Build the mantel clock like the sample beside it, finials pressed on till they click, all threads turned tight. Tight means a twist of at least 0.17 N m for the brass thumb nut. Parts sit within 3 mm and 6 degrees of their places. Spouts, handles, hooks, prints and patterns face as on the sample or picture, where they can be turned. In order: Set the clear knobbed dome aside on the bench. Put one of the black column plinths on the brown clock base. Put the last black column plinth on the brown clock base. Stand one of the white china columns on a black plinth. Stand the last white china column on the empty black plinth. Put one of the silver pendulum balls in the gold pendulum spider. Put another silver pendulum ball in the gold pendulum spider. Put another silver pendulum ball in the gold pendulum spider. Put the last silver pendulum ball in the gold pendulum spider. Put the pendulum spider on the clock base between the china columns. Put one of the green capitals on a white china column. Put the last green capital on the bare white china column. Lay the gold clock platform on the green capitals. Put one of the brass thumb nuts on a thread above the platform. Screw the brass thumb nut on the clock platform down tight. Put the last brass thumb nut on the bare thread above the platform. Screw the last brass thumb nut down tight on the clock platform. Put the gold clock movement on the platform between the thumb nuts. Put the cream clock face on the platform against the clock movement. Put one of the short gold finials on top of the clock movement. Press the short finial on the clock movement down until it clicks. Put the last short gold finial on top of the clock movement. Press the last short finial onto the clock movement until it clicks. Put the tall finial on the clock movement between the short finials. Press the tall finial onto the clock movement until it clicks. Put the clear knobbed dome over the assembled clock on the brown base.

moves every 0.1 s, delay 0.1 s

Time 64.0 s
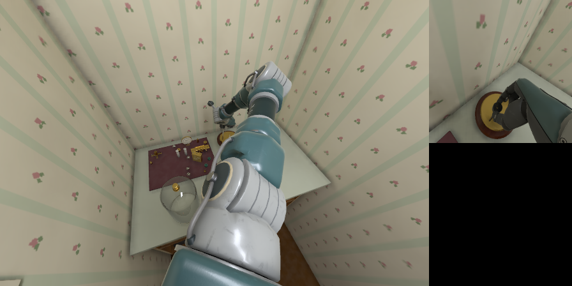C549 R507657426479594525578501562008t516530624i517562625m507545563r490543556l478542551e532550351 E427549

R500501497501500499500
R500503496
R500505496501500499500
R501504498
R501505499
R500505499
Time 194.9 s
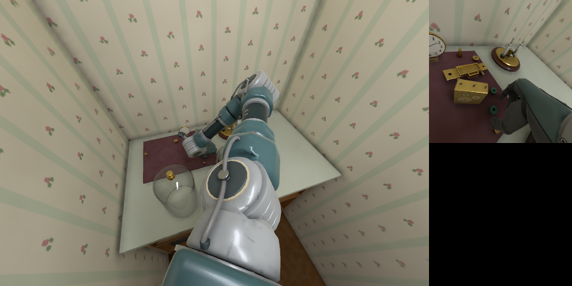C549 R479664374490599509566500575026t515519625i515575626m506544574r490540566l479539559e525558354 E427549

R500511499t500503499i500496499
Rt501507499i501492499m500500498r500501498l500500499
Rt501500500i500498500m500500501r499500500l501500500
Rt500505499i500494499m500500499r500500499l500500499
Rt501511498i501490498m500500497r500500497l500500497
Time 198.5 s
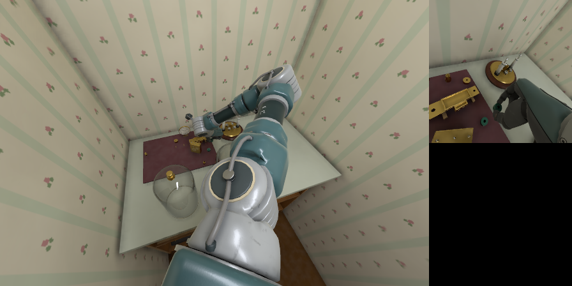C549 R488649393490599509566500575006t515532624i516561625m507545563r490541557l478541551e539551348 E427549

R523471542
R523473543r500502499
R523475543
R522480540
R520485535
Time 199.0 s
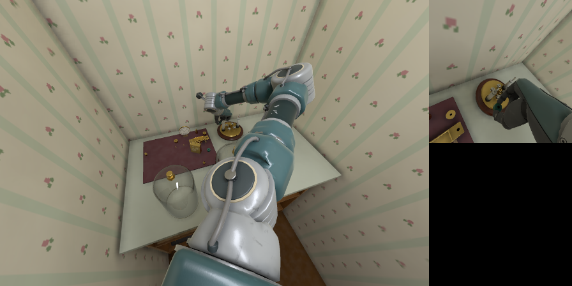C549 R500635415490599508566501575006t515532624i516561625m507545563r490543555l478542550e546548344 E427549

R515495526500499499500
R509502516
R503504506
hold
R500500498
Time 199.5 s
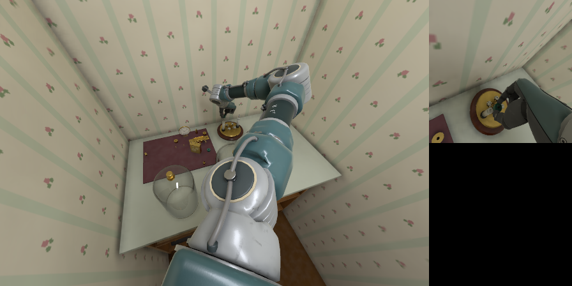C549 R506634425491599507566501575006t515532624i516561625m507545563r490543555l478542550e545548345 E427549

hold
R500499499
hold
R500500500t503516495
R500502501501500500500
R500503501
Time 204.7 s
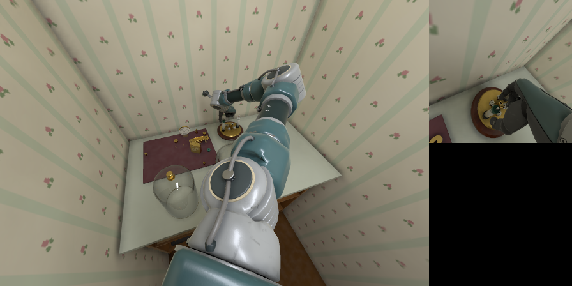C549 R506640426491599508566500575029t515517624i515577625m507543574r490540566l479539559e542549347 E427549

R481496468500503500500
R475514460500504500500
R475524459500506500500
R476529460500507500500
R478530461500507500500
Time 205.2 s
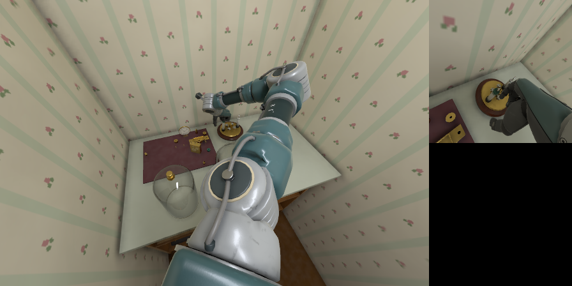C549 R497639412491599509570500571031t515515624i515578625m507543574r490540566l479539559e543548346 E427549

R478531463501506500500
R479532464500506500500
R481530467500505500500
R484526471500504500500
R487520478
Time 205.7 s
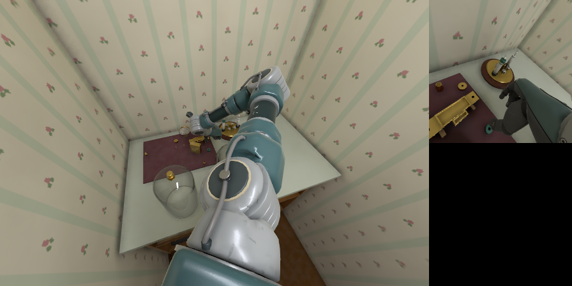C549 R486655394492599511577500563031t515515624i515578625m507543574r490540566l479539559e532554352 E427549

R491514484
R496507490
R499502495
hold
hold
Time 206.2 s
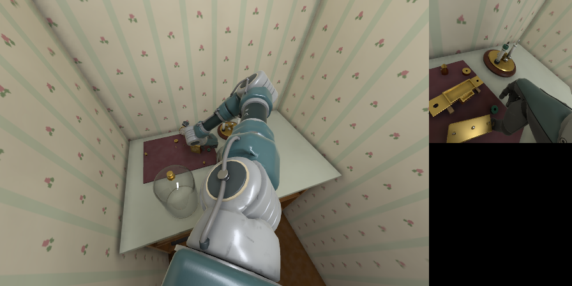C549 R482662387492599511578500562031t515515624i515578625m507543574r490540566l479539559e526557353 E427549

R502506500t500506500i500496500
R503512500i500495500
R502516499t500506500
R501514499t500504500i500496500
R501509499t500503500i500496500
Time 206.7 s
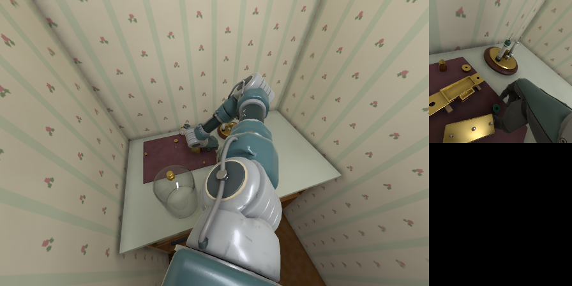C549 R483667387492599511578500562022t515521624i515574625m507543574r490540566l479539559e524559354 E427549

Rt500503500
Rt500501500i500499500
Rt500504499i500497499
Rt500510498i501490498m500500498r500501498l500501498
Rt501516496i502484496m500500497r500500497l500500497
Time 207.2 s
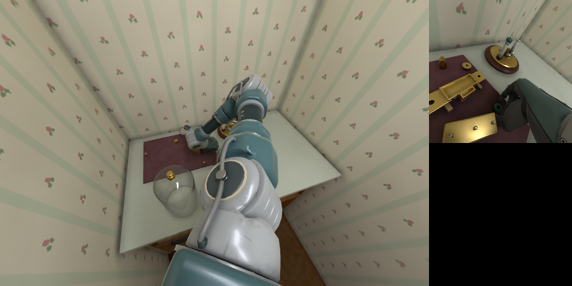C549 R483669387492599511578500562016t515525624i515569625m507543574r490540566l479539559e522560354 E427549

R500499499t501514496i502486496m500500497r500500497l501500497
Rt500492502i499508502m499500502r500500502l500500502
Rt499490502i498510502m500500502r500500502l500500502
Rt499489502i498511502m500500502
Rt500495501i499503501m500501501r500500501l500500501
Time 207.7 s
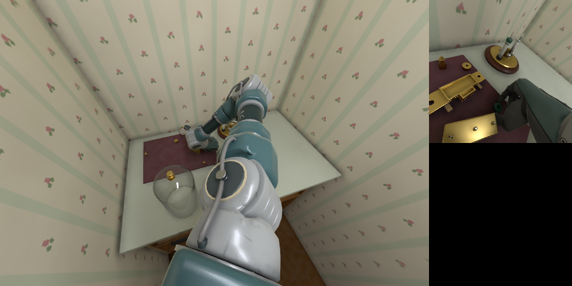C549 R483669387492599511578500562016t515525624i515570625m506543573r490540565l479539559e522560354 E427549

Rt500504500i500497500
Rt500507500i500494500
Rt500507500i500493500
Rt500506500i500494500
Rt501505500i501493500
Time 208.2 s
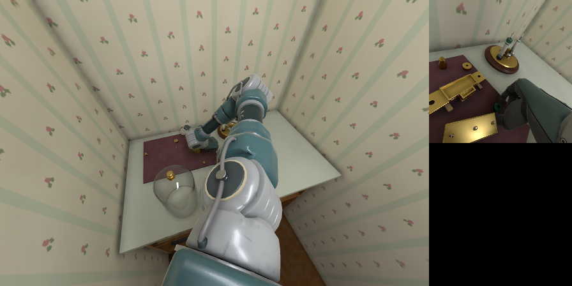C549 R483668387492599511578500562012t515528625i515566626m506544574r490540566l479539560e522560354 E427549

Rt500506500i501493500
Rt500506500i501493500
Rt501506498i501495498
Rt501513496i501489496m500500498r500500498l500500498
Rt502519493i503483493m500500497r500500497l501500497
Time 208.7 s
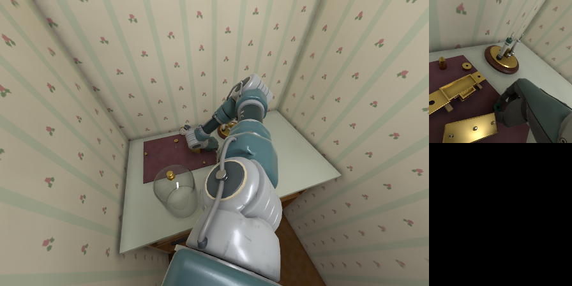C549 R483668387492599511578500562007t515531625i516561626m506544574r490540566l479539560e522560354 E427549

Rm500500497
Rt502519493i503482493m500500497r500500497l501501497
Rt502519494m500500497r500500497
Rm500500497l500500498
Ri503482494m500500497r500500497l500500498
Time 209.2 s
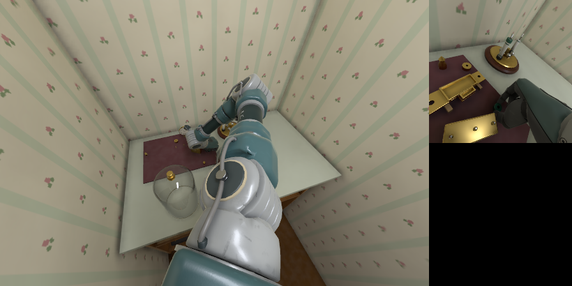C549 R483669387492599511578500562005t515532624i515561625m506544569r490540561l479540555e522560354 E427549

R500498498
R501492499m500500497r500501497l500501498
R502485501
R510478508
R518475516m500500497r499501499l500501498
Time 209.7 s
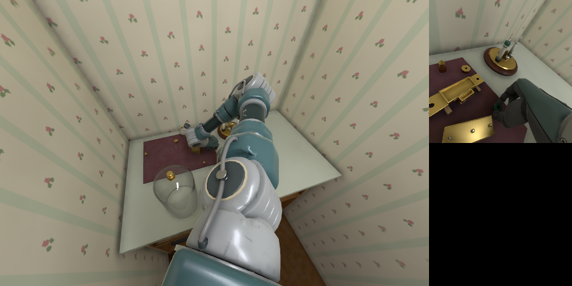C549 R484665388492599511578500562005t515532625i515561626m507544565r491541558l479541552e524559354 E427549

R527472524
R531471528e530486490
R534471531m500501499r500501499
R534472532
R534473533
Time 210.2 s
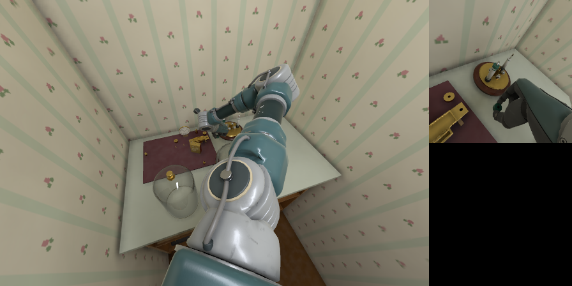C549 R498651402492599511578500562006t515532625i515561626m507545562r490542556l478542551e538551349 E427549

R534474532
R535475533501500499500
R535475533e512498493
R535477534
R535479533
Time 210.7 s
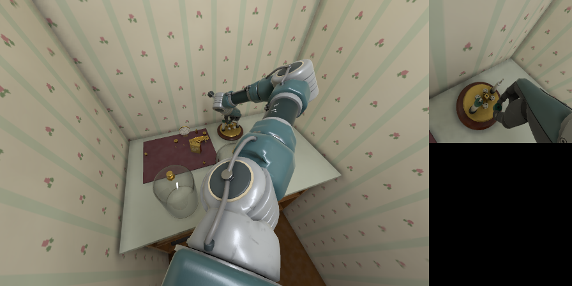C549 R515638419493599511578499562006t515532625i515561626m507545562r490542556l478542551e547547344 E427549

R533483531
R528488527
R520497519
R513503512
R506503505
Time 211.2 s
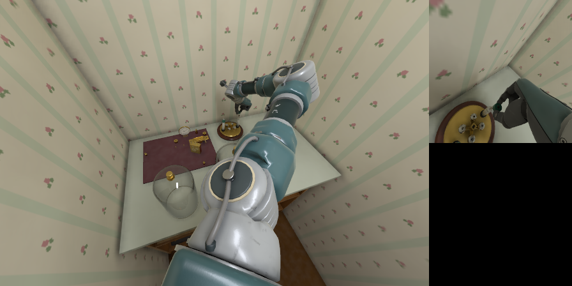C549 R530633433493599511578499562006t515532625i515561626m507545562r490542556l478542551e547547343 E427549

hold
R499500498
hold
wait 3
R499500497
hold
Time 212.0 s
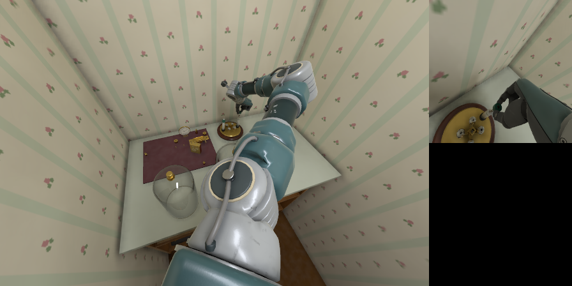C549 R531634434493599511578498562006t515532625i515561626m507545562r490542556l478542551e546547344 E427549

hold
hold
R499500499500500499500
R499502501501500499500
R499504501501500499500
R500504500
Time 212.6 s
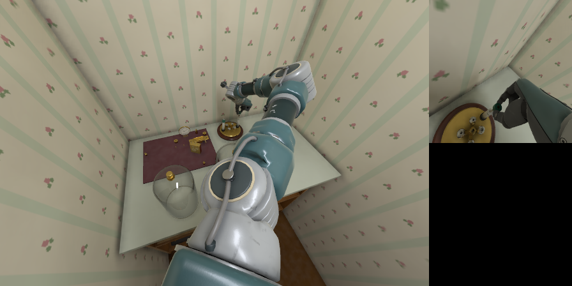C549 R530635435494599512578497562006t515532625i515561626m507545562r490542556l478542551e546547344 E427549

R500504499
R500504498
R500505498
R500505498
R499505499
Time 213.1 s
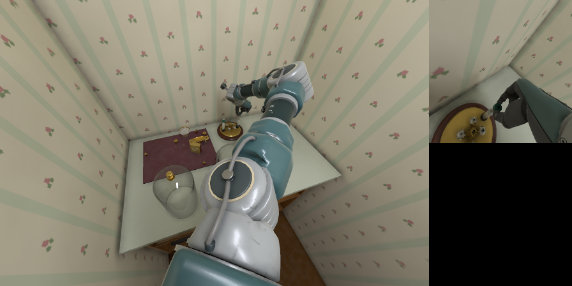C549 R531638435494599512578497562006t515532625i515561626m507545562r490542556l478542551e544548345 E427549

R499505498
R500506498
R501505498
R500505499
R500505499
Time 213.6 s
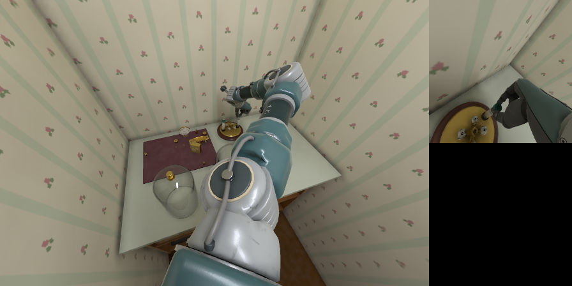C549 R531641435494599512578497562006t515532625i515561626m507545562r490542556l478542551e543549346 E427549

R500506498
R500505498
R500505499
R500505499
R500505498
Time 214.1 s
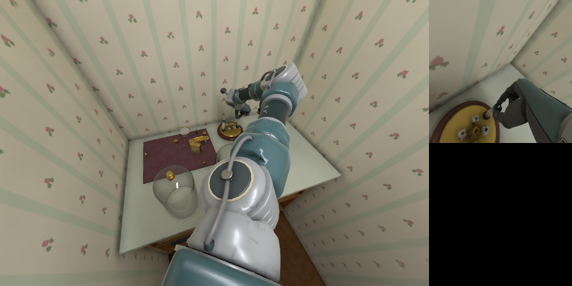C549 R531644435494599512578497562006t515532625i515561626m507545562r490542556l478542551e541550347 E427549

R500505498
R500505499
R500499499
hold
hold
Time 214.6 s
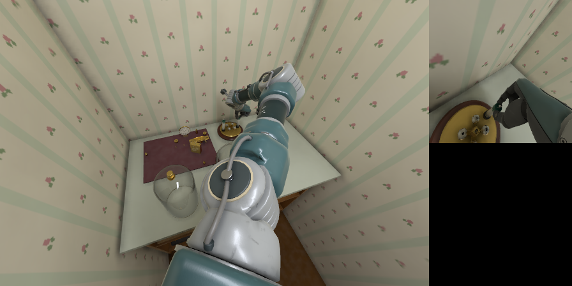C549 R531645435494599512578497562006t515532625i515561626m507545562r490542556l478542551e540550348 E427549

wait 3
Rt502514496i502487496r500501500
Rt501505499i501495499r500501500
Rt500499500i500501500r500499500
Rt500499500i500501500r500499500
R499500498t500499500i500502500
Rt500498500i499502500
Rt500495499i499506499m500500502r500500501l500499501
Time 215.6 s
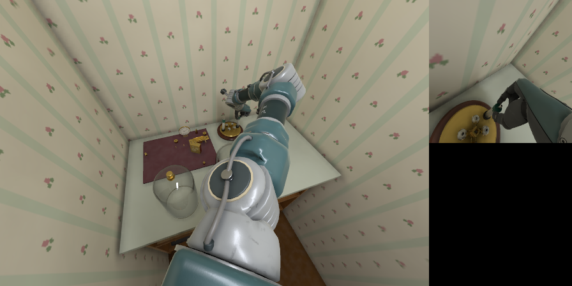C549 R531645435494599512578497562010t514529625i515563626m507545562r490542556l478542551e540550348 E427549

Rt500495499m500497504r500498503
Rt501497500m500499505r500499506l500499504
Ri500502500m500499508l500499504
Rr500500503l501499506
Rt500501500m500500505r500500502
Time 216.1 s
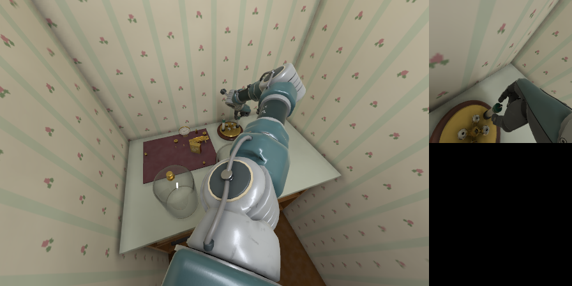C549 R531645435494599512578497562017t515524625i515569625m507543570r490541562l478540555e540550348 E427549

Rr500500502l501499504
Rm499500502r500500502l500500502
Rr500500502
R500498498t500497500i500502500r500500502
R500492498t500492500i500508500
R499484497t500486500i500513500m500500501
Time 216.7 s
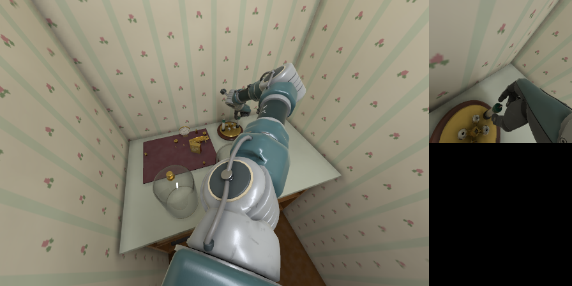C549 R531644435494599512578497562018t515524625i515570625m506543574r490540565l479539559e540550347 E427549

R496478492t500486500i500514500
R492477485500499500500
R485488473500495500500
R479501463499489499500
R475509462498485499500
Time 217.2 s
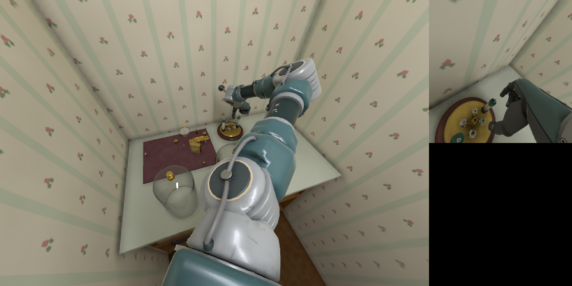C549 R526637428494599512575496566040t515509625i515585625m506543574r490540566l479539559e547546343 E427549

R476510467498482499500
R477510472498481499500e507499495
R477510475498481499500
R476509479498482499500
R476509481498481499500
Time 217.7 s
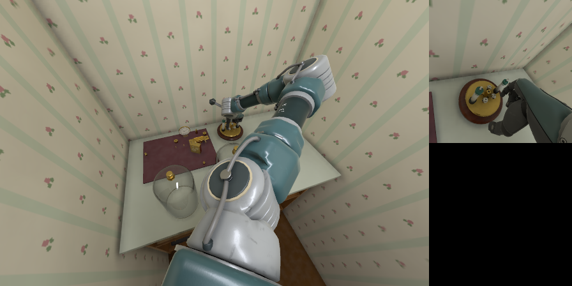C549 R514642413494600507551497586041t515508625i515585625m506543574r490540566l479539559e552543340 E427549

R475509484498481499500
R475509485499481498500
R473510488499481498500
R472510489499481498500
R472510492499482498500
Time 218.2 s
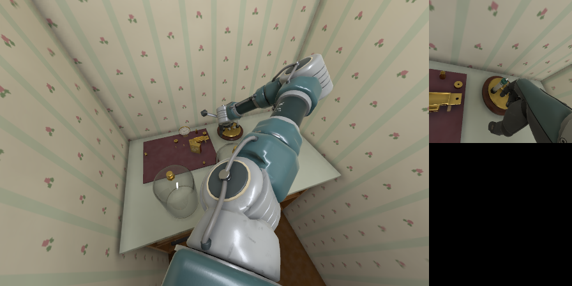C549 R502647405495600502520499598041t515508625i515585625m506543574r490540566l479539559e551543341 E427549

R470510493499482499500
R469510496499482499500
R467510498500481498500
R465511500500481498500
R462511501500482498500
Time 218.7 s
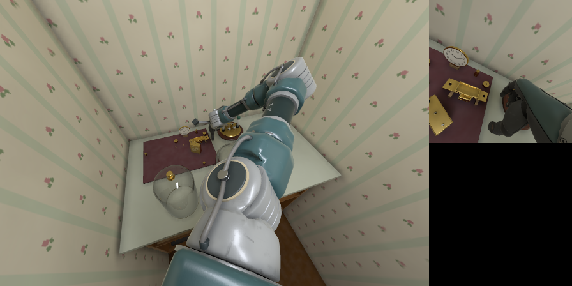C549 R486652403498600500487500599041t515508625i515585625m506543574r490540566l479539559e544546345 E427549

R462511503500485499500
R463511504500489499500
R470508504
R479506503
R490502501501500500500
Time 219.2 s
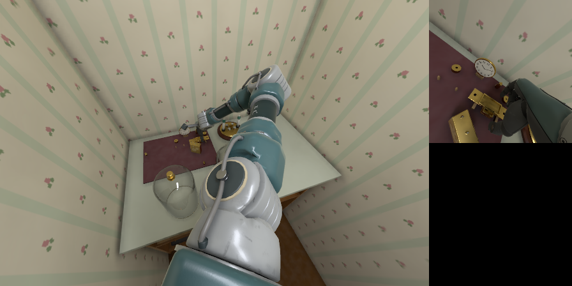C549 R469658405501600499468501595041t515508625i515585625m506543574r490540566l479539559e533553351 E427549

hold
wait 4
R501499499
hold
hold
hold
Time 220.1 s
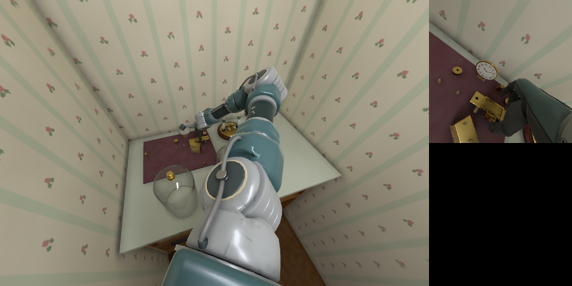C549 R467658405501600500468500595041t515508625i515585625m506543574r490540566l479539559e531554352 E427549

R501506498i500499500
R501514497500501500500t500505500i500494500m500500499
R501518497t500502500i500497500m500501500
R501517498t500499500i500499500
R501510498t500506500i500493500m500500499r500500499l500500499
Rt500501500i500499500m500499500r499500500l500499500
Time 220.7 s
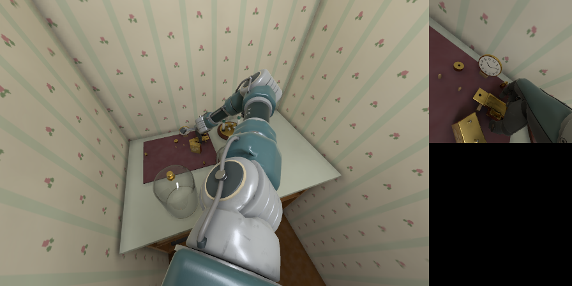C549 R468665405501600500469500595037t515510625i515582625m506544574r490540566l479539559e528556353 E427549

Rt500502500i500497500
Ri500503500m500500501r500500501l500500501
R500499499t500502500i500497500
Rt500504500i500495500
Rt500505500
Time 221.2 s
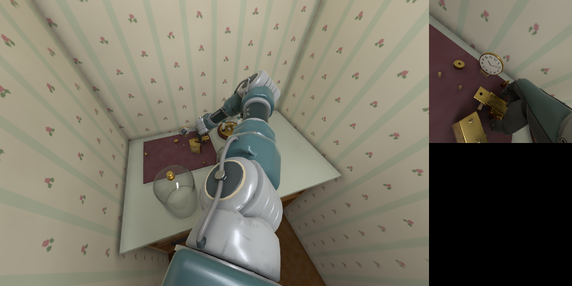C549 R467666405501600500469500595032t515514625i515578625m506543575r490540566l478539560e527557353 E427549

Rt500505500i500495500
Rt500505500i499500500
Rt500504499i500496499
Rt501515497i502485497m500500497r500500498l501500498
Rt502524494i504474493r500500497
Rt502528492i504471491m500500497l501500497
Rt502529492i503471491m500500497r500500497l501500497
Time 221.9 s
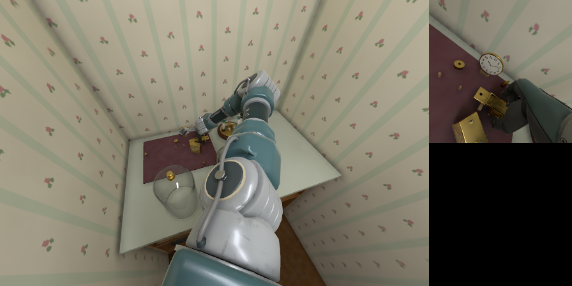C549 R467666405501600500469500595024t515519624i516573625m506543572r490540565l479539559e527557353 E427549

Rm500500497r500500497
Rm500500497r500500497l501500498
Rm500500497r500500497l500500498
R501498498
R501493498m500500497r500501497l500500498
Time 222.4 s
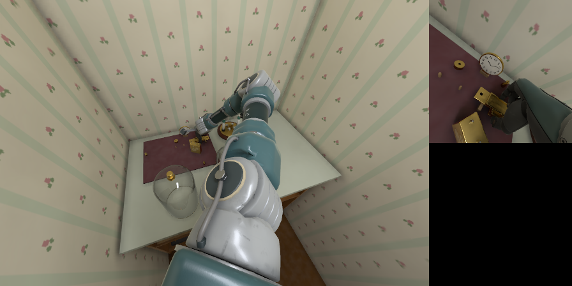C549 R467666405501600500469500595024t515519624i514573625m506544568r490540560l479539555e527557353 E427549

R503486498
R513479495500500500500m500500497r500501498l500501498
R525475492499501499500
R536473490498501496500m500501498r499501498e531480487
R541473490497501494500e531481485
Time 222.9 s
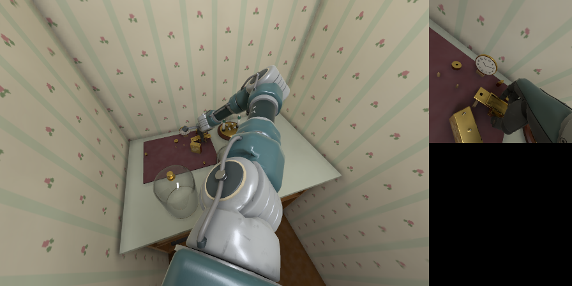C549 R472659403501600499469501595024t515519624i514573625m506544564r491541557l479540552e534552350 E427549

R544473493496501494500m500501499r499501499l500501499
R545473498496500495500
R545472506496499497500
R544473513496499499500
R541474521498498502500
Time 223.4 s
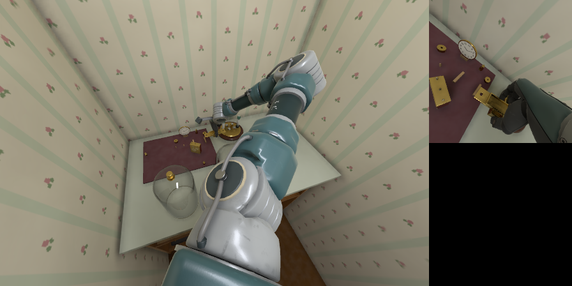C549 R494646402510599493470509595024t515519624i514573625m506545562r490542556l478541551e548540342 E427549

R537476527500497504500e507488492
R533478534503497505500e507500495
R529481537504498505500
R524487536504498504500
R517493532503499503500
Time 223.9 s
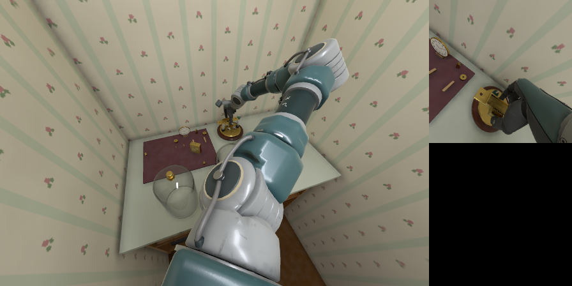C549 R513634418504600494466507594024t515519624i514573625m506545562r490542556l478541551e553535337 E427549

R510500523502499502500
R506504514
R501504505
hold
hold
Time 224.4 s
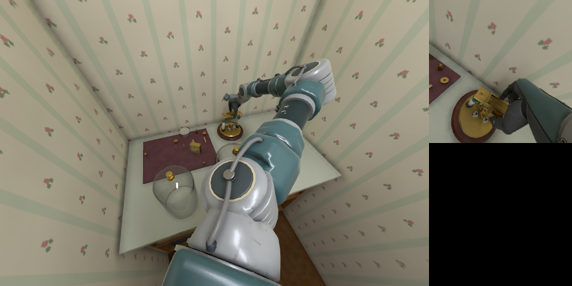C549 R519634429501600497465503594024t515519624i514573625m506545562r490542556l478541551e553545339 E427549

Rt501528492r500501500l500501500
hold
hold
hold
R498499498
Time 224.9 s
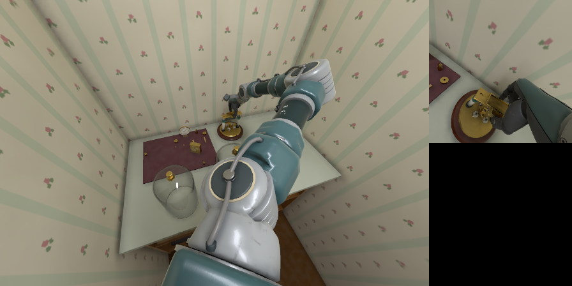C549 R519634429501600497465503594024t514519624i514573625m506545562r490543556l478542551e553545339 E427549

hold
hold
hold
R499499497501501500500
R500500497502501501500
R500501497502502502500
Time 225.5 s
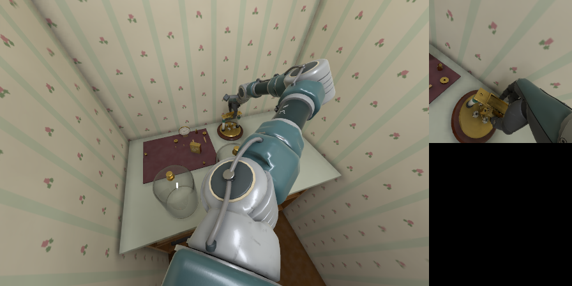C549 R518635429501600498465503594024t514519624i514573625m506545562r490543556l478542551e553544339 E427549

R500501498
R499502498
R499503498
R499504498
R499504498
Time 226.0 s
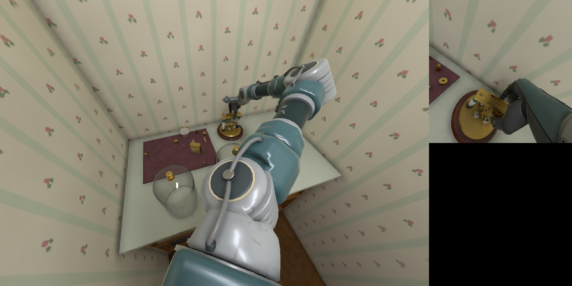C549 R519637429499600499466501594024t514519624i514573625m506545562r490543556l478542551e553545339 E427549

R499504498
R499505498
R499505498
R499504498
R499504498
